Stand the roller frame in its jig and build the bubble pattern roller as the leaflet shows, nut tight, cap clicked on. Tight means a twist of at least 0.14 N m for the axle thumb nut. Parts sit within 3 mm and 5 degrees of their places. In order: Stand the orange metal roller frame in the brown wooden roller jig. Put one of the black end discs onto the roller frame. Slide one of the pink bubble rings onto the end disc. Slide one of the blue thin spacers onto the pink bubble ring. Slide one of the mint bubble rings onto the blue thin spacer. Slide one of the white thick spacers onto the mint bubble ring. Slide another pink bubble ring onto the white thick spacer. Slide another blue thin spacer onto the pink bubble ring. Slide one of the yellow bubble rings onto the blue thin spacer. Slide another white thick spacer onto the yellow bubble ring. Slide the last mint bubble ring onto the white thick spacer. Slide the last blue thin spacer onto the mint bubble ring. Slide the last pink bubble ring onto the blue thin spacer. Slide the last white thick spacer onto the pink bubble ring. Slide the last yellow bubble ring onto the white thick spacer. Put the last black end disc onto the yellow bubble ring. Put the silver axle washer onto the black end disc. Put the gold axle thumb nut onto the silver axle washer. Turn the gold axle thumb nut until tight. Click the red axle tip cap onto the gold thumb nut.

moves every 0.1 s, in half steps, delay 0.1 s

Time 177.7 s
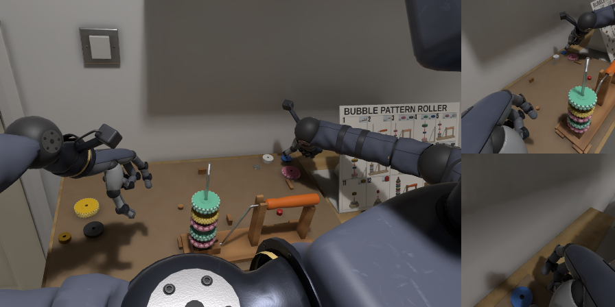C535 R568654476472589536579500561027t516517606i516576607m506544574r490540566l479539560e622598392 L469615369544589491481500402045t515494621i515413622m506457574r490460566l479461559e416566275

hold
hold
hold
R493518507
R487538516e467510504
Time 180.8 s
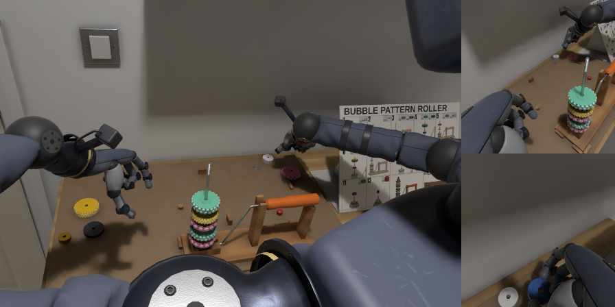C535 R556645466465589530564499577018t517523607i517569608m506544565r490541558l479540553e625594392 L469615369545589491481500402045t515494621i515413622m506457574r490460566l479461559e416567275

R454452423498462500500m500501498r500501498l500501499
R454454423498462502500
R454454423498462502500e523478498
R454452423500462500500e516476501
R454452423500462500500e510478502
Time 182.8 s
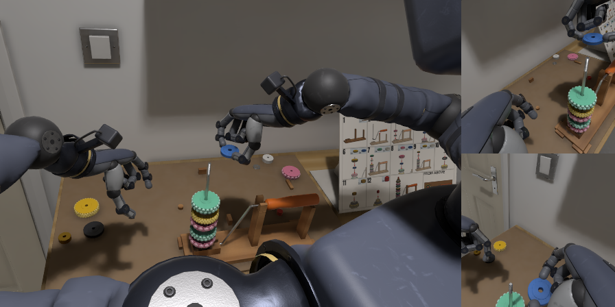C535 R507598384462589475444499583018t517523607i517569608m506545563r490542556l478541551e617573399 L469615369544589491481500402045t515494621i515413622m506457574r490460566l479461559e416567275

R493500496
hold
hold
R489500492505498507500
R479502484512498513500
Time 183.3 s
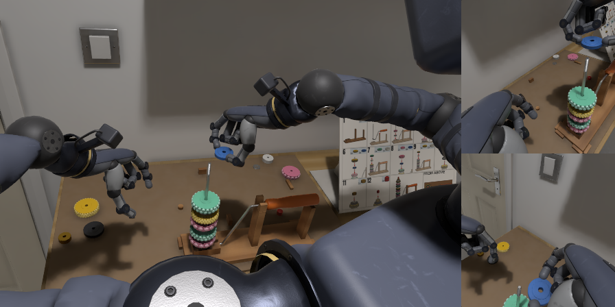C535 R505598383461589475444499583018t517523607i517569608m506545563r490542556l478541551e613573399 L469615369544589491481500402045t515494621i515413622m506457574r490460566l479461559e416567275

R475504481514500513500
R477504481510500512500
R484504487505500507500
R489506492
R495506497
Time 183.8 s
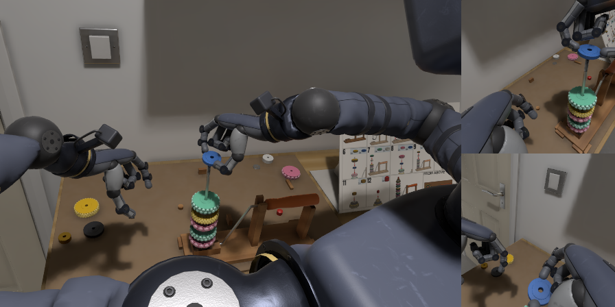C535 R499599379453587482444487582018t517523607i517569608m506545563r490542556l478541551e609577399 L469615369544589491481500402045t515494621i515413622m506457574r490460566l479461559e416567275

R498506500
R500508500
R500508500
R502508500
R502508500
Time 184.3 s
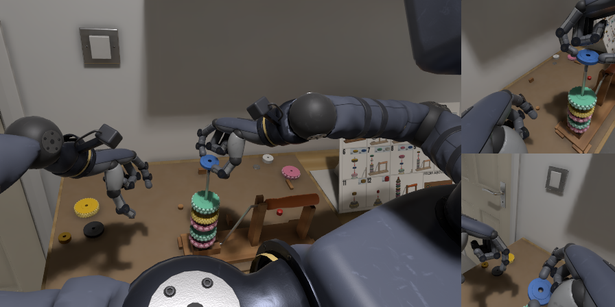C535 R499601379454587482444487582018t517523607i517569608m506545563r490542556l478541551e608579399 L469615369544589491481500402045t515494621i515413622m506457574r490460566l479461559e416567275

hold
hold
hold
R500508498
R500520498
R500524498
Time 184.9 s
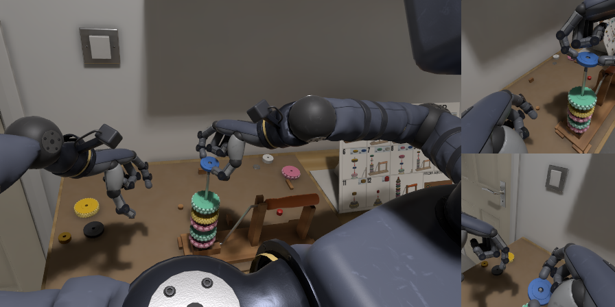C535 R499602379453587482445487582018t517523607i517569608m506545563r490542556l478541551e608580399 L469615369545589491481500402045t515494621i515413622m506457574r490460566l479461559e416567275

R502524498e503510496
R502520498502500500500e506504499
R500518498e502508498
hold
R500504500
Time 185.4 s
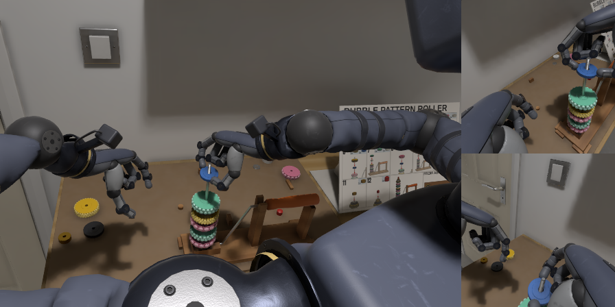C535 R499608378453587483445486582018t518523607i517569608m506545563r490542556l478541551e609583398 L469615369544589491481500402045t515494621i515413622m506457574r490460566l479461559e416567275

hold
hold
hold
R500516502495500497500
R500534502487500493500
R500556502484500491500
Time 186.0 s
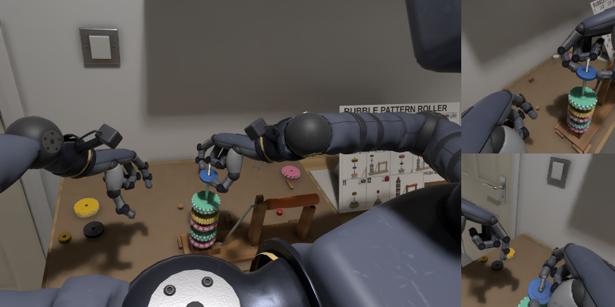C535 R499610379454587482444488582018t518523607i517569608m506545563r490542556l478541551e609584398 L469615369544589491481500402045t515494621i515413622m506457574r490460566l479461559e416566275

R499568504486500489500t499506497r499501500l500501500
R500556502491500492500
R500532500496500497500e500508498
R500512500e504500501
hold
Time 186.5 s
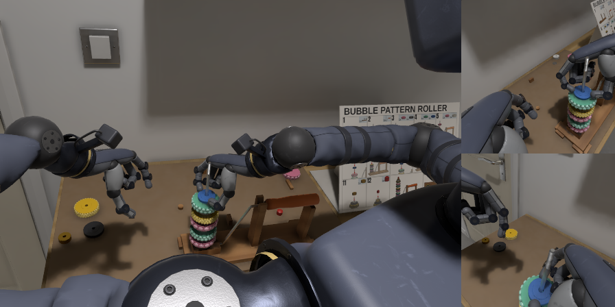C535 R499623379460588473444500583018t517524606i517569608m506545563r490543556l478542551e609589397 L469615369544589491481500402045t515494621i515413622m506457574r490460566l479461559e416567275

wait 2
Rt500503499i501496499
Rt499500500i500499500
Rt500498500i500501500
Rt499497500i499503500
Rt499496501i499504500
Rt497492502i499509500m500499503r500499502l500499501
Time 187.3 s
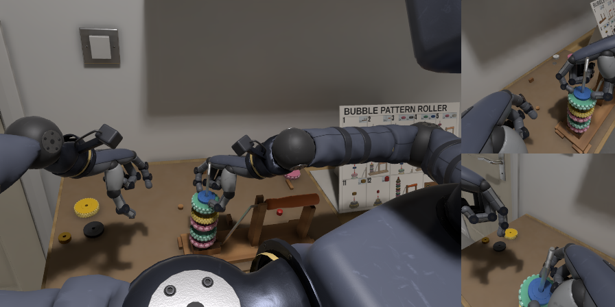C535 R499623379460587473444500583021t517522606i517570608m506545563r490543556l478542551e609589397 L469615369544589491481500402045t515494621i515413622m506457574r490460566l479461559e416567275

Rt497487510i498517512m500500506r500498504l500500503
Rt498482516i499516516m500500506r500499503l500499504
Rt499486514i500510513m500500506r500499506
Rt497491508i500502504m500499505l501497504
R498502500t499501500i500499500m500499504r500499505l501498503
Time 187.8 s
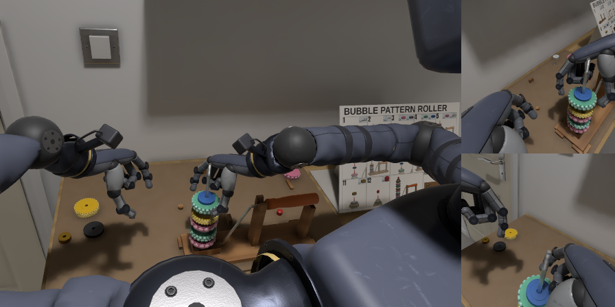C535 R499623379460588473444501583049t515503622i515590623m506544570r490541561l478541555e609589397 L469615369544589491481500402045t515494621i515413622m506457574r490460566l479461559e416567275

Rt500503499i500499499r500500502l501499503
Rr500500502
Rm500500501
R505494505l500500501
R516486511
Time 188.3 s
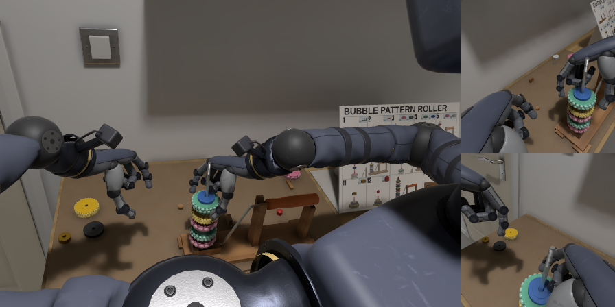C535 R499623379460588473444500583046t515505623i515589623m506543574r490540566l479539559e609589397 L469615369544589491481500402045t515494621i515413622m506457574r490460566l479461559e416567275

R534470523
R556456538500502500500t499500500
R568460548500512500500
R569484555500524500500
R560508555500534500500e552500486
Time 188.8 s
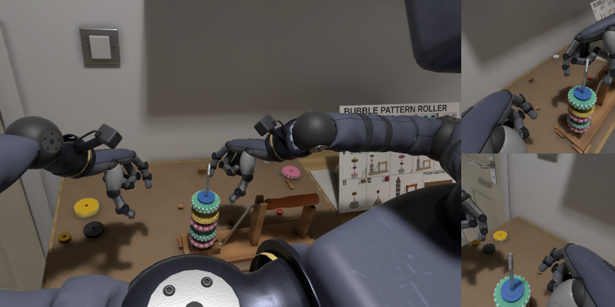C535 R510616386459588474447500585046t515505623i515589623m506543574r490540566l478539560e621584396 L469615369545589491481500402045t515494621i515413622m506457574r490460566l479461559e416567275

R549522553498538500500e535502489
R543526549498538498500e526508491
R544528547500538498500
R544528547500538498500
R544528546500538498500
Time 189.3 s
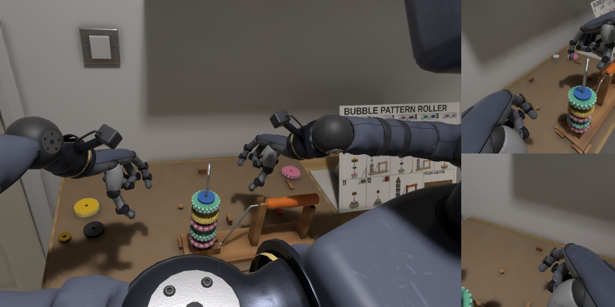C535 R523621401453588488478501597046t514505623i515589623m506543574r490540566l478539560e631586393 L469615369545589491481500402045t515494621i515413622m506457574r490460566l479461559e416567275

R544528547500538498500
R544528547500538500500
R544528547500540500500e507510493
R544528547500540498500
R542528547500538498500
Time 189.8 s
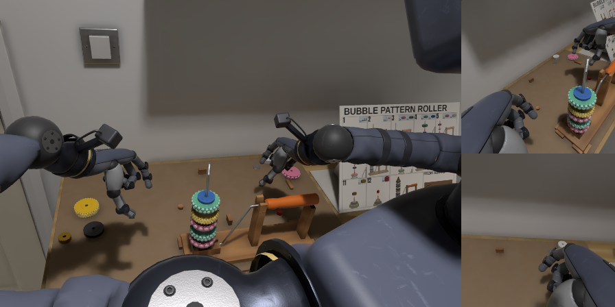C535 R534628414453588505513501599046t514505623i515589623m506543574r490540566l478539560e635590391 L469615369545589491481500402045t515494621i515413622m506457574r490460566l479461559e416567275

R542528547500538498500
R542528547500538498500
R542528547500538498500
R542528547500538500500e492508500
R542528547500538500500
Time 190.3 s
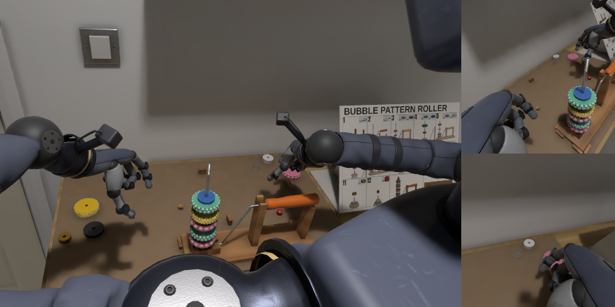C535 R546636428458589521546501589046t514505623i515589623m506543574r490540566l478539560e635594389 L469615369544589491481500402045t515494621i515413622m506457574r490460566l479461559e416566275

R542526547500538498500
R540526547500538498500
R539526549500538498500
R541528549500540498500
R542528547500540500500e477508504
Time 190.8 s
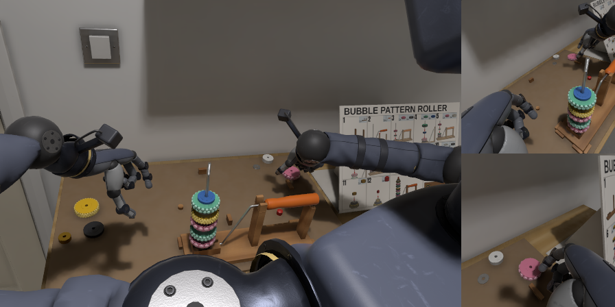C535 R557643441469589534574501567046t514505623i515589623m506543574r490540566l478539560e631597390 L469615369544589491481500402045t515494621i515413622m506457574r490460566l479461559e416567275

R541528549500538500500
R536524544500532498500
R526518532500526498500
R515510517500516500500
R507504507
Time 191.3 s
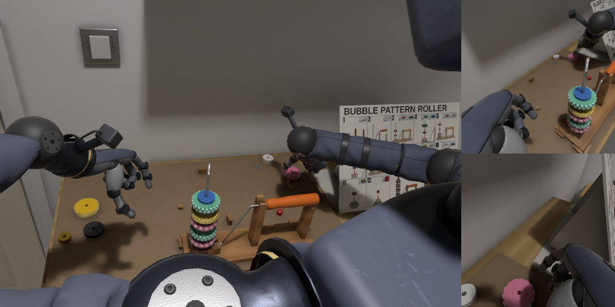C535 R567650453481589541591500541046t514505623i515589623m506543574r490540566l478539560e625599390 L469615369544589491481500402045t515494621i515413622m506457574r490460566l479461559e416566275

hold
hold
hold
R496520507
R493538517
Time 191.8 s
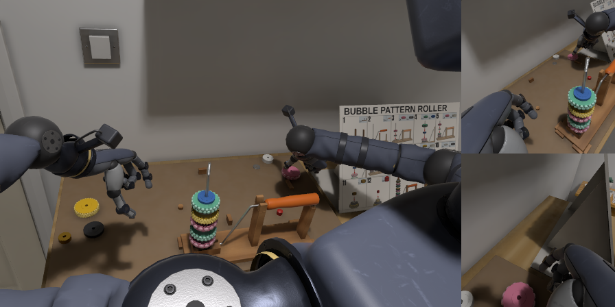C535 R568650454482589542592500538046t514505623i515589623m506543574r490540566l478539560e625600390 L469615369544589491481500402045t515494621i515413622m506457574r490460566l479461559e416566275

R491550523
R491546523
R493536515e479508502
R496522509
R499508506
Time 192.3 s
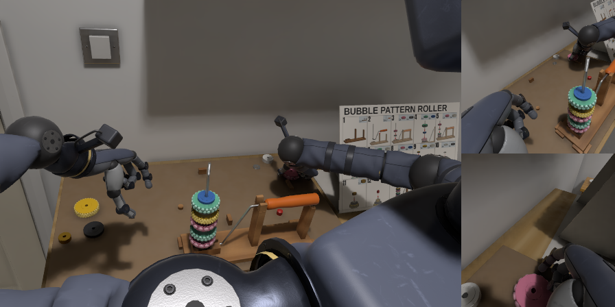C535 R566662459482589542592500538046t514505623i515589623m506543574r490540566l478539560e619603390 L469615369544589491481500402045t515494621i515413622m506457574r490460566l479461559e416566275

hold
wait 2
R499508504t501504495i500495492
R499516506t501505493
R499514504t500504493i500495492
R500508502t499505492i500496493
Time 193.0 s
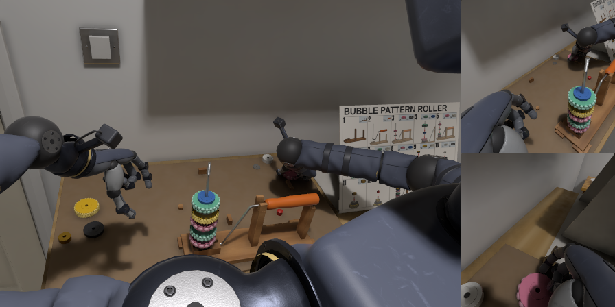C535 R565663460482589542592500538041t516508618i515584617m506543574r490540566l478539560e617604390 L469615369544589491481500402045t515494621i515413622m506457574r490460566l479461559e416567275

Rt499506492i500495493
R500498500t500506493i501495495
R500480500t500505501i501495501m500500499r500500499l501500499
R498458500t500509502i501489501m500500497r500500497l501500497
R494438491500494500500t501514501i502484498
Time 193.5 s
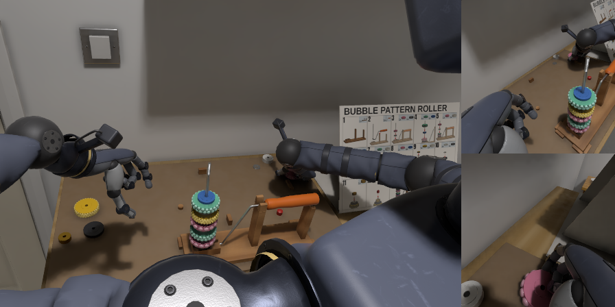C535 R565663461482589542592500538034t516513609i515581610m506543574r490540566l478539559e617604390 L469615369545589491481500402045t515494621i515413622m506457574r490460566l479461559e416567275

R486426479500488500500t501515499m500500497r500500497l501500497e527468509
R475426460500476500500t501516497i502485496m500500497r500500497l501501497
R463438442500466500500m500500497
R456446432500462500500m500500497r500500497l500500498
R456448434500462500500m500500497l500500498
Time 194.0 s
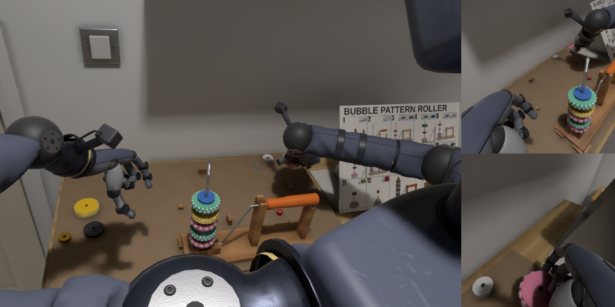C535 R560646452476589539585500553033t515513612i515580611m506543569r490540561l479540555e624598391 L469615369545589491481500402045t515494621i515413622m506457574r490460566l479461559e416567275

R456448434500462500500m500500497r500501497l500500498e522476502
R456448434500460500500
R456450434498460500500m500500497r500501498l500501499
R454450434498460500500
R454450434500460500500
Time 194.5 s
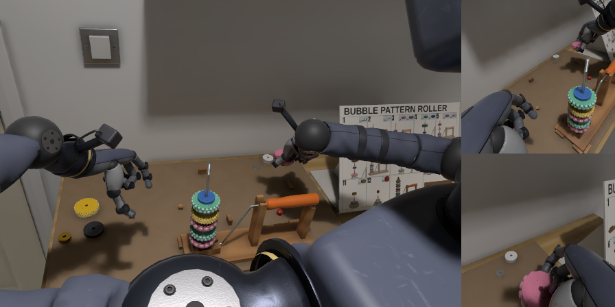C535 R548632434464589528561500579033t515513612i515580611m506543565r490541558l479540552e630592392 L469615369545589491481500402045t515494621i515413622m506457574r490460566l479461559e416566275

R454448436500460500500m500501499r500501499l500501499e498476508
R456448436500462500500e496474509
R456448434498462500500e492476511
R454450434498460500500m500501500r499501499e488478510
R454448434500460502500e484478509
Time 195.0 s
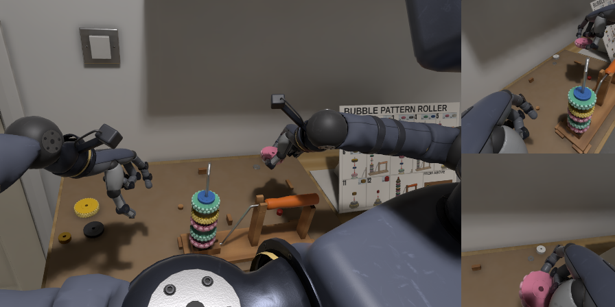C535 R536618416457589513529500596034t515513612i515580611m506544563r490542557l478541551e628587394 L469615369544589491481500402045t515494621i515413622m506457574r490460566l479461559e416567275

R454448436500460502500e480476510
R454448436500460500500e475478511
R454448436500460500500e471476511
R452450433498462500500e467470514
R450450433498462500500e457472512
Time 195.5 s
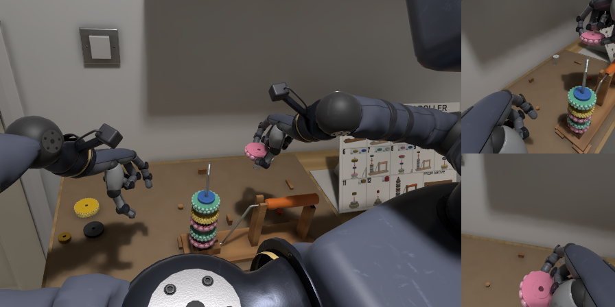C535 R523605398455589497493499600034t515513612i515580611m506545563r489543556l478541551e622581397 L469615369545589491481500402045t515494621i515413622m506457574r490460566l479461559e416566275

R447454436500464500500e453478511
R450470453500474502500e452484507
R457492471
R474498489
R490500498500500500500
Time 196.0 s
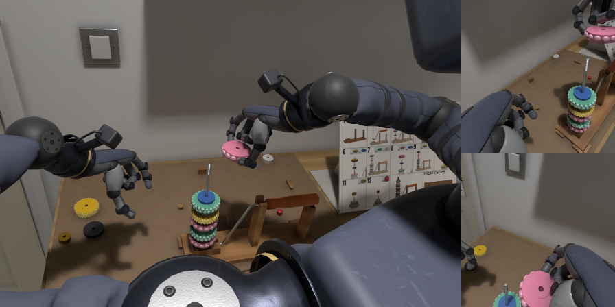C535 R510596383457589485468500595034t515513612i515580611m506545563r489543556l478541551e610575399 L469615369544589491481500402045t515494621i515413622m506457574r490460566l479461559e416567275

hold
hold
R485500493507500497500
R466500485513500495500
R457504481513500495500
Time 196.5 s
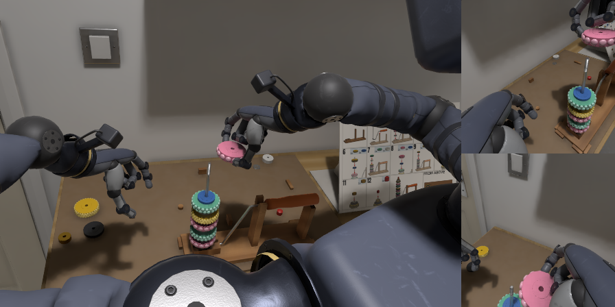C535 R508596382458590487468499595034t515513612i515580611m506545563r489543556l478541551e607575399 L470615369544589491481500402045t515494621i515413622m506457574r490460566l479461559e416567275

R460508484511500496500
R474508489507500497500
R485506495
R492506498
R496506499
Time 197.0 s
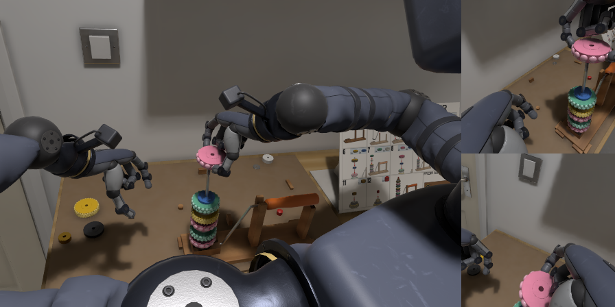C535 R500597379461592494467492594034t515513612i515580611m506545563r489543556l478541551e595573399 L469615369544589491481500402045t515494621i515413622m506457574r490460566l479461559e416567275

R500506498
R500508498
R502508500
R500508500
hold
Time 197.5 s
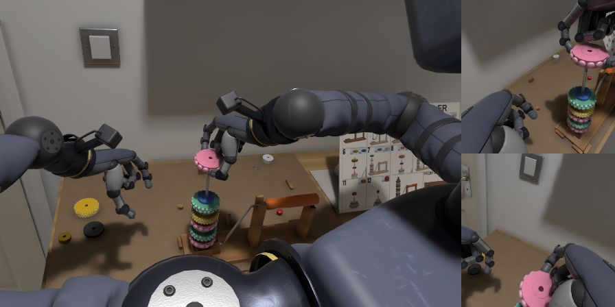C535 R499599379461592494467492594034t515513612i515580611m506545563r489543556l478541551e594575399 L469615369545589491481500402045t515494621i515413622m506457574r490460566l479461559e416567275

hold
hold
R502510498
R502520498
R502524498e502508498
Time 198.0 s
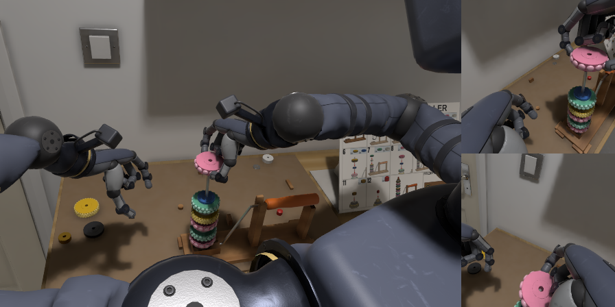C535 R499601379461592494467492594034t515513612i515580611m506545563r489543556l478541551e595576399 L469615369545589491481500402045t515494621i515413622m506457574r490460566l479461559e416567275

R500522500t502515497e500506498
R500520500e500506498
R500518500
hold
hold
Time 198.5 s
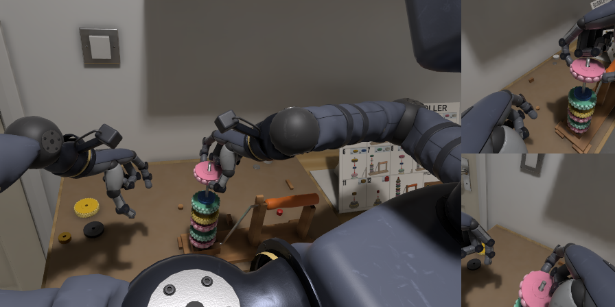C535 R499607379461592494467492594034t516513612i515580611m506545563r489543556l478541551e595578398 L469615369545589491481500402045t515494621i515413622m506457574r490460566l479461559e416566275

R502500498
hold
hold
hold
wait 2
R500514502498500500500
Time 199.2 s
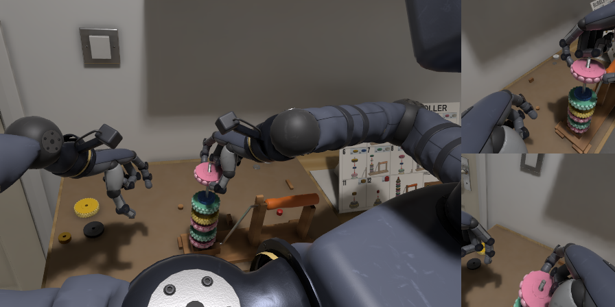C535 R500607379461592494467492594034t516513612i515580611m506545563r489543556l478541551e595578398 L469615369545589491481500402045t515494621i515413622m506457574r490460566l479461559e416566275

R500530502494500499500t501513498i502487496
R500550502493500496500t500512499i501488497
R499558504491500496500t500511499i501489497
R500548502t500510498i501490497
R502528500t500510498
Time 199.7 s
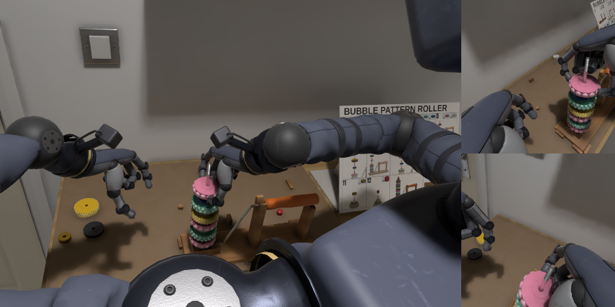C535 R499618379463592488467499595035t516513612i515580611m506545563r489543556l478541551e597584398 L469615369544589491481500402045t515494621i515413622m506457574r490460566l479461559e416566275

Ri501491498
R500502500t500510499
R500500500
Ri501492498
Rt501507499i501494499
Rt500502500i500498500
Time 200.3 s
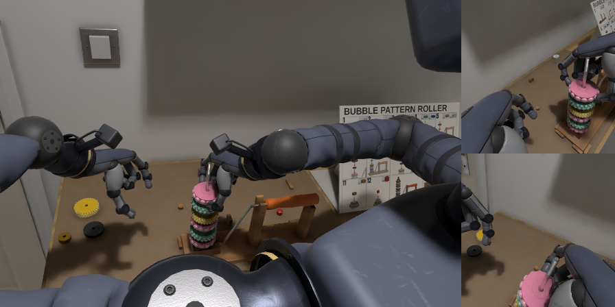C535 R499620379463592488467499594035t516512612i515580611m506545563r489543556l478541551e597586397 L469615369545589491481500402045t515494621i515413622m506457574r490460566l479461559e416566275

Rt500499501i500500501
Rt500498504i500502504
Rt500497506i500503506
Rt500496507i500504507
Rt500498505i500504507m500499505r500500503l500499504
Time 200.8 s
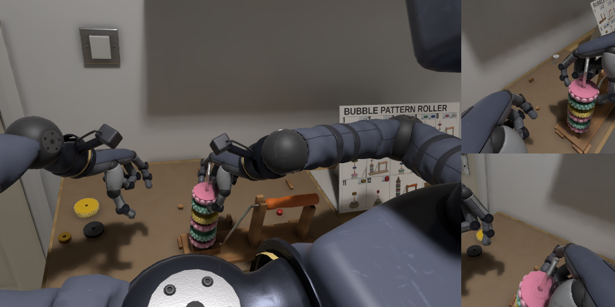C535 R499620379463592488467499594039t516509616i515583615m506545563r489543556l478541551e597586397 L469615369544589491481500402045t515494621i515413622m506457574r490460566l479461559e416566275

Rt499499502i500503504m500500506r500499504l500499503
Rm500500506r500498507l501498506
Rt499499500m500500506l501500503
Rm500499505r500501503l500500503
Rr500500502l500500502
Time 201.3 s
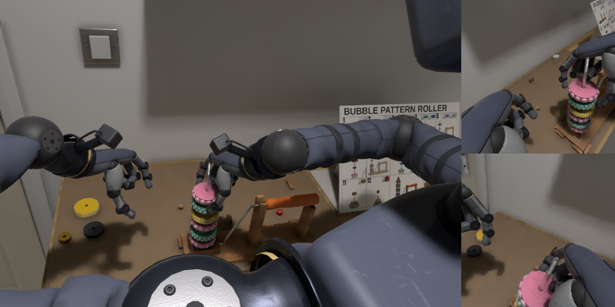C535 R499620379463592488467499595044t515507620i515587621m506545570r490541563l478540557e597586397 L469615369545589491481500402045t515494621i515413622m506457574r490460566l479461559e416566275

R502498500r500500502
R513490505m500500501e515486505
R527480509l501500501
R549464518r500499501
R567456530500504500500
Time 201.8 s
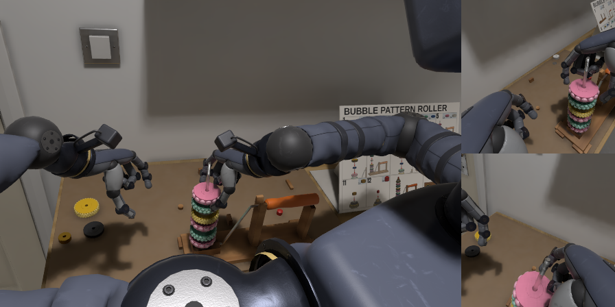C535 R502618380463592489467499595044t515506620i515587621m506544574r490541565l478540559e600584398 L469615369545589491481500402045t515494621i515413622m506457574r490460566l479461559e416566275

R569476551500514502500
R562504569500524502500e567500493
R551528582500532502500e555508491
R544540586500536502500e543514490
R540546586500536502500
